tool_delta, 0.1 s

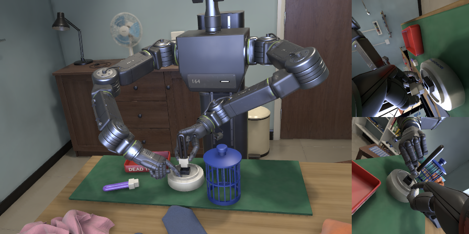R -97 545 805, 13 99 -3, 97 -14 -21, 0, tips 27 65 80, 25 98 100, 4 34 53, -8 31 49, -18 31 46. L -20 490 832, -21 47 -86, 97 0 -23, 13, tips 12 -22 104, 14 -57 105, 5 -37 54, -8 -33 49, -18 -33 44. Camera 1357, -4 39 92, 100 9 0

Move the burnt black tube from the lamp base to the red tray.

R500495513506500499500t500501499i497467506m500500500r500500500l500500500 L495500499500500500487t504466484i505533484m500499499r500499499l500499499
